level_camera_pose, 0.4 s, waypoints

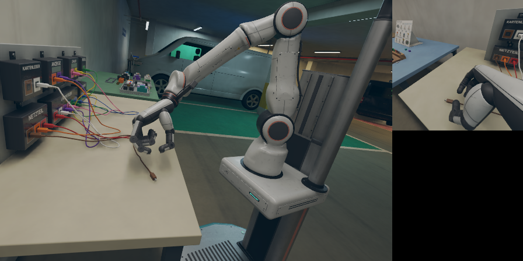R -74 295 587, 30 83 -48, -87 3 -49, 10, tips 25 44 155, 25 89 157, 9 62 105, -14 57 94, -31 55 84. Base. Camera 1210, 6 31 95, 98 -18 0
R481574397530583452413503451010t500500500i500500500m500500500r500500500l500500500 B500500500

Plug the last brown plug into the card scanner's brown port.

R482577396529585456416500445010m500501500l501500500
